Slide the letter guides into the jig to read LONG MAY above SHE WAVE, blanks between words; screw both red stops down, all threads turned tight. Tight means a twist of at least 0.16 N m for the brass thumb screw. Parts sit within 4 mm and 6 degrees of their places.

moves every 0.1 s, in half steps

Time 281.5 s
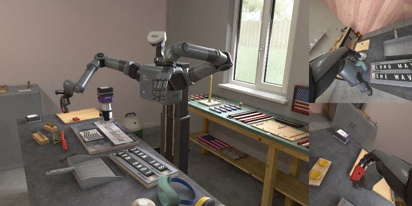C516 R340640700500600500443500582052t517512624i527580625m506580625r486542557e395557753 L506577561500600500538500592096t517513622i529394623m506393625r482393621e595543625

R569504392498494499500e487496433
R576504397498492499500
R581504400498490499500
R586506403499488497500
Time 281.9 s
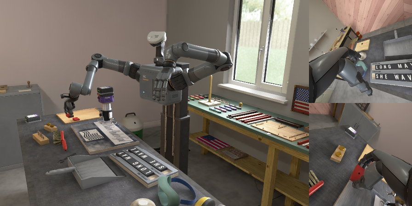C516 R356641678501600500438501579052t517512624i527580625m506580625r486543557e393557739 L506577561500600500538500592096t517513622i529394623m506393625r482393621e595544625

R588508407499486497500e499502430
R590510408498482499500e503500427
R591510409498480499500e506502430
R595512412498476499500e509508429
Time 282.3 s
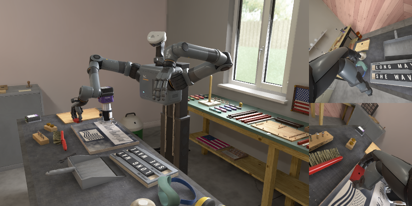C516 R376643658502600499429502570052t517512624i527580625m506580625r486543557e393558724 L506577561500600500538500592096t517513622i529394623m506393625r482393621e595544624

R594510413498472499500e513508430
R594508413499468497500e518510426
R594508413498466496500e523510426
R595508412497460498500e527512427
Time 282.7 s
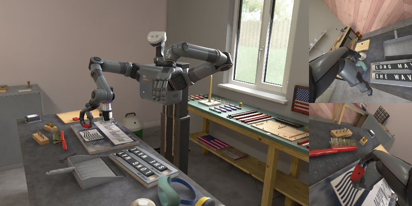C516 R396645639503600499415503552052t517512624i527580625m506580625r486543557e397560707 L506577561500600500538500592096t517513622i529394623m506393625r482393621e595544625

R592506412498456499500e532508430
R593504411498452499500e535510432
R593502411499446497500e537512438
R591500409499442497500e540504443
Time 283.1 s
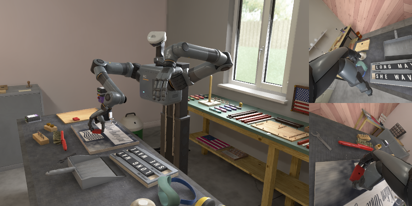C516 R417646620505600500402504519052t517512624i527580625m506580625r486543557e405562692 L506577561500600500538500592096t517513622i529394623m506393625r482393621e595543625

R589500410498438499500e543502447
R587500409498434499500e542508451
R586508411499434497500t500515498e542512456
R581522414498434496500e539522459
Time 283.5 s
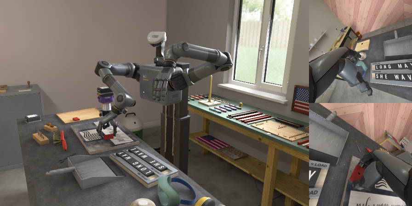C516 R436647601505600503404506472052t517512624i527580625m506580625r486543557e415564681 L506577561500600500538500592096t517513622i529394623m506393625r482393621e595544624

R568534427497442498500e535528466
R551542445498454499500e530530472
R532540463498468499500
R514532483498484499500
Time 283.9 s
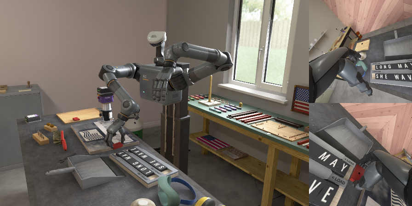C516 R448655589505600505420507441052t516512623i527580625m506580625r486543556e422570674 L506577561500600500538500592096t517513622i529394623m506393625r482393621e595543625

R503520495498494499500
hold
R497502501
hold
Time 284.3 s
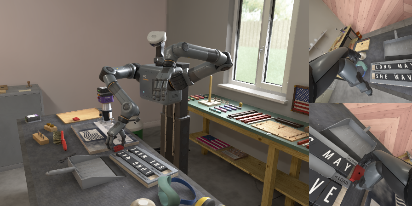C516 R449658588505600504422507438052t516512623i527580625m506580625r486543556e422572674 L506577561500600500538500592096t517513622i529394623m506393625r482393621e595543625

hold
R500500500
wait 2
R504506498t502514499
R506512494499500502500
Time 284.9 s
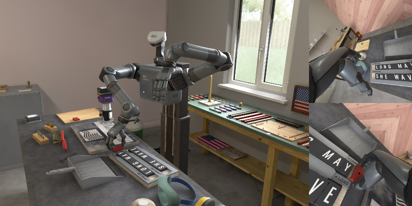C516 R449658588505600504421507439052t516512623i527580625m506580625r486543556e423572674 L506577561500600500538500592096t517513622i529394623m506393625r482393621e595543625

R506512494
R502508494
R497506493
R497502493497500501500
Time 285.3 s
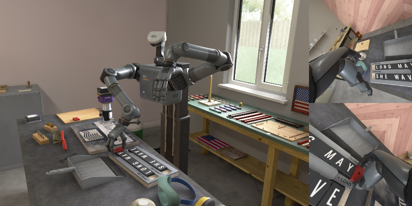C516 R449661586505600504421506438052t517512624i527580625m506580625r486543557e424574673 L506577561500600500538500592096t517513622i529394623m506393625r482393621e595543625

R502502494494500506500
R508502496491500511500
R512502489493500510500
R516500484
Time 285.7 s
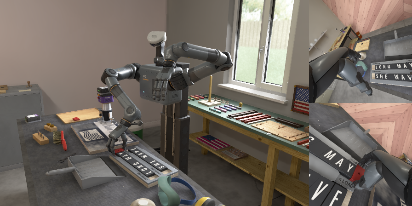C516 R450661585499600499421499438052t517511624i527580625m506580625r486543557e426575672 L506577561500600500538500592096t517513622i529394623m506393625r482393621e595543625

R518500481
R517500482
R515500481
R515500481e524502489
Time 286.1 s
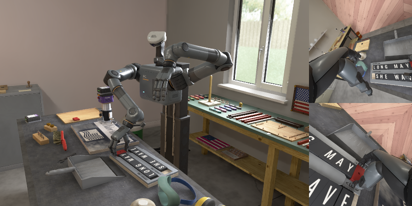C516 R454661580499600499421499438052t517511624i527580625m506580625r486543556e431577669 L506577561500600500538500592096t517513622i529394623m506393625r482393621e595543625

R511500488
R506500494
hold
hold
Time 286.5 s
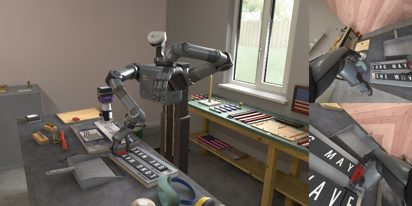C516 R455661579499600499421498438052t517511624i527580625m506580625r486543556e433577668 L506577561500600500538500592096t517513622i529394623m506393625r482393621e595544625

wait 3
Rt501508500i500497500m500497500
Rt501500500i500499500m500499500
Rt500499500i500501500m500501500
Rt500499500i500502500m500502500
Rt500498500i500502500m500502500
Rt500498500i500503500m500503500
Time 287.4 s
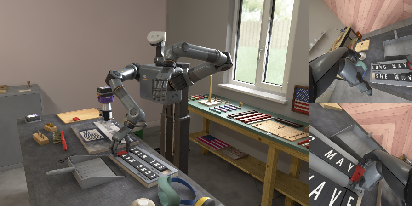C516 R455661579499600499421498438056t517509624i527582625m506582625r486543556e433577668 L506577561500600500538500592096t517513622i529394623m506393625r482393621e595544625

Rt500496500i500505500m500505500r500499504
Rt500498500r500498506
Rr500498507
Rr500499505
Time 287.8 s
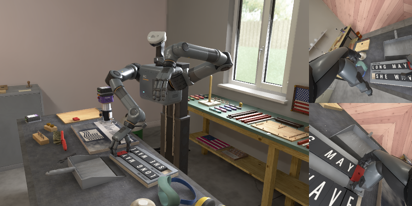C516 R455661579499600499421498438064t517506624i527587625m506587625r487541562e433577668 L506577561500600500538500592096t517513622i529394623m506393625r482393621e595544625

R500496500r500500504
R500488500
R499462502
R495428504500498500500
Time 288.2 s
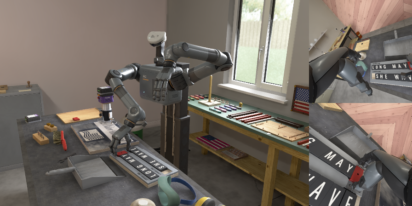C516 R456660579499600499421498438064t517506624i527587625m506587625r487540566e432575668 L506577561500600500538500592096t517513622i529394623m506393625r482393621e595544625

R484404516500488500500e460434524
R470398531500472500500e436422546
R451408549500458500500e414426572
R434422567502446501500
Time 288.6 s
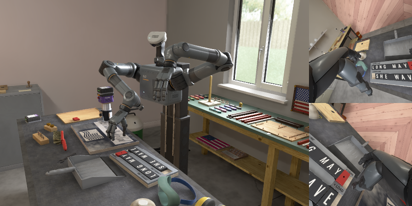C516 R451640583499600498431498428064t517506624i527587625m506587625r487541566e419560678 L506577561500600500538500592096t517513622i529394623m506393625r482393621e595544625

R424438582503442499500
R419452590501442498500e413460634
R418466594501444498500e431468639
R417474596500448500500e450476637
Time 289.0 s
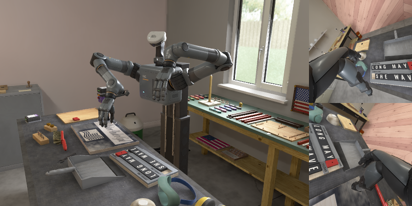C516 R433626603499600498471498404064t517506624i527587625m506587625r487541566e401551705 L506577561500600500538500592096t517513622i529394623m506393625r482393621e595544625

R416484598503452499500e467478632
R413492598503454499500e483478623
R412500596501458498500e495484612
R411508597501462498500e502494602
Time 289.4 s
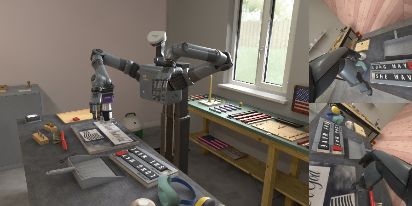C516 R415624623500600498504498400064t517506624i527587625m506587625r487541566e396547732 L506577561500600500538500592096t517513622i529394623m506393625r482393621e595544625

R411514597502464501500e503508593
R414520597502466501500e502522583
R416524598503470499500e503530574
R417528599501474498500e506532567
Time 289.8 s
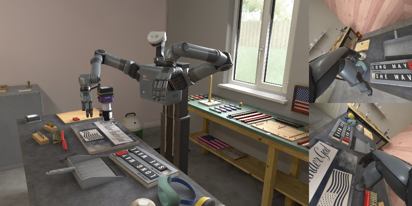C516 R397627643500600497528497404064t517506624i527587625m506587625r487541566e397551751 L506577561500600500538500592096t517513622i529394623m506393625r482393621e595544625

R419530600501476498500e511524560
R422530602503478499500
R425530602503480499500
R429530604503482499500
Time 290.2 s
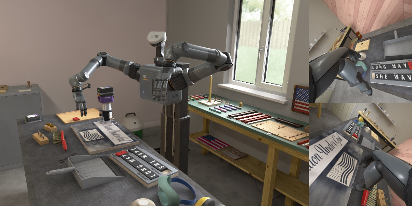C516 R380633664501600498543497410064t517506624i527587625m506587625r487541566e399556762 L506577561500600500538500592096t517513622i529394623m506393625r482393621e595544625

R431530608501484498500
R434528610501486498500
R439524613502488501500
R444522614502488501500e513502523
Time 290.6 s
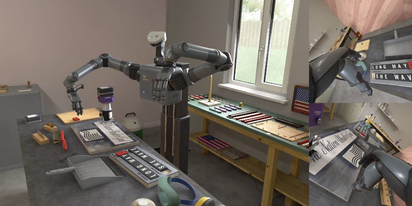C516 R366639687501600498553497415064t517506624i527587625m506587625r487541566e402559770 L506577561500600500538500592096t517513622i529394623m506393625r482393621e595544625

R445522615502488501500e509502516
R448526614502490501500e505504511
R454538613503492499500
R457550611501492498500
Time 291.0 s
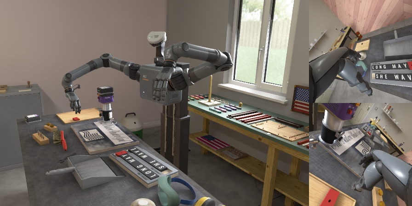C516 R355645712501600498559498419064t517506624i527587625m506587625r487541566e404560773 L506577561500600500538500592096t517513622i529394623m506393625r482393621e595544625

R465558597500492500500
R475560574502494501500
R483550547502496501500
R492536523
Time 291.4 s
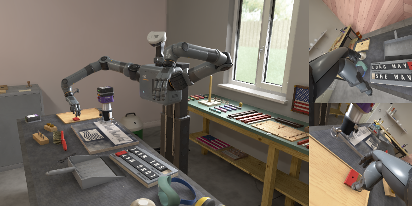C516 R349657729502600498563497422064t517506624i527587625m506587625r487541566e401565771 L506577561500600500538500592096t517513622i529394623m506393625r482393621e595544625

R497520508
hold
hold
R500500500
hold
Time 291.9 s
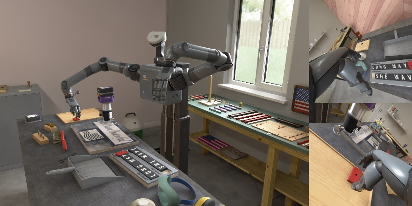C516 R349659730501600498563498422064t517506624i527587625m506587625r487541566e400566770 L506577561500600500538500592096t517513622i529394623m506393625r482393621e595544625

hold
hold
R500506500
R499514502
R499518502
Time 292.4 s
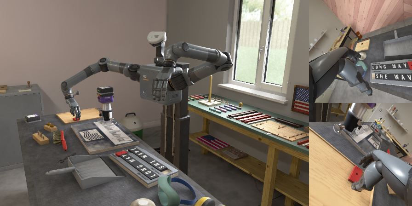C516 R349661730501600498563498422064t517506624i527587625m506587625r487541566e400567769 L506577561500600500538500592096t517513622i529394623m506393625r482393621e595544625

R500518500
R501514498
R499508502
R491502513
